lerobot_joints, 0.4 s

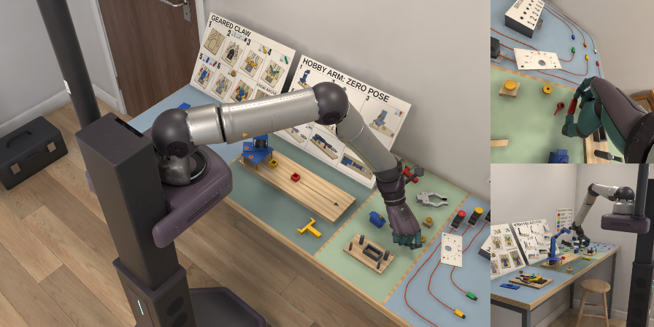R joints 39 84 6 60 114 -45 -55, 482 -438 26, 0 0 -100, -36 -93 0, 22, tips 16 21 107, 17 73 108, 6 44 68, -10 42 60, -22 40 55. Torso joints 863. Base. Camera -443 -708 1248, 50 49 -72, 68 -74 -3
{"j1.pos": 39.1, "j2.pos": 83.7, "j3.pos": 5.6, "j4.pos": 60.2, "j5.pos": 114.1, "j6.pos": -45.4, "j7.pos": -55.4, "grip.pos": 23, "thumb_x.pos": 16.4, "thumb_y.pos": 20.9, "thumb_z.pos": 106.5, "index_x.pos": 16.5, "index_y.pos": 72.7, "index_z.pos": 107.7, "middle_x.pos": 6.4, "middle_y.pos": 43.5, "middle_z.pos": 67.8, "ring_x.pos": -10.1, "ring_y.pos": 41.6, "ring_z.pos": 60.4, "little_x.pos": -21.7, "little_y.pos": 40.5, "little_z.pos": 54.8, "t1.pos": 862.7, "forward.pos": 0.0, "left.pos": 0.0, "turn_left.pos": 0.0}

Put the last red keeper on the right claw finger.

{"j1.pos": 38.5, "j2.pos": 70.1, "j3.pos": 5.1, "j4.pos": 74.7, "j5.pos": 115.0, "j6.pos": -45.3, "j7.pos": -54.0, "grip.pos": 19, "thumb_x.pos": 16.6, "thumb_y.pos": 22.7, "thumb_z.pos": 106.3, "index_x.pos": 16.6, "index_y.pos": 69.6, "index_z.pos": 106.9, "middle_x.pos": 6.4, "middle_y.pos": 43.5, "middle_z.pos": 67.4, "ring_x.pos": -10.5, "ring_y.pos": 41.4, "ring_z.pos": 59.7, "little_x.pos": -21.4, "little_y.pos": 40.5, "little_z.pos": 54.9, "t1.pos": 862.1, "forward.pos": 0.0, "left.pos": 0.0, "turn_left.pos": 0.0}
